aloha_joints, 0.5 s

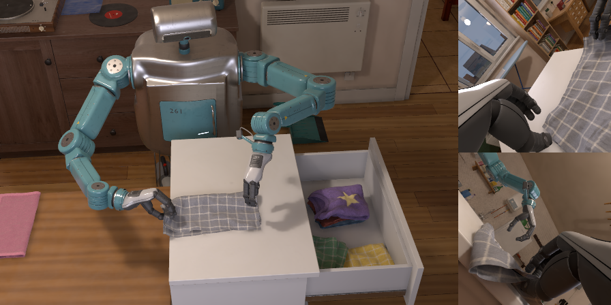R joints 69 30 -52 68 138 -47 -91, 642 -55 245, 34 71 -61, 2 64 76, 10, tips 15 32 124, 21 59 126, 4 55 126. L joints 110 46 -88 96 71 -62 34, 628 196 292, 12 3 -99, -93 34 -11, 35, tips 15 -22 125, 21 -72 125, 4 -72 125. Torso joints 241. Base. Camera 1961 87 1600, -76 2 -65, 5 100 -2
[1.916, 0.795, -1.544, 1.668, 1.238, -1.090, 0.600, 0.37, 0.015, -0.022, 0.125, 0.021, -0.072, 0.125, 0.004, -0.072, 0.125, 1.203, 0.515, -0.909, 1.181, 2.409, -0.825, -1.582, 0.10, 0.015, 0.032, 0.124, 0.021, 0.059, 0.126, 0.004, 0.055, 0.126, 0.241, 0.000, 0.000, 0.000]

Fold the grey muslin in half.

[1.916, 0.795, -1.544, 1.668, 1.238, -1.090, 0.600, 0.37, 0.015, -0.022, 0.125, 0.021, -0.072, 0.126, 0.004, -0.072, 0.126, 1.192, 0.517, -0.902, 1.176, 2.410, -0.834, -1.593, 0.00, 0.015, 0.041, 0.124, 0.021, 0.048, 0.124, 0.004, 0.046, 0.126, 0.241, 0.000, 0.000, 0.000]
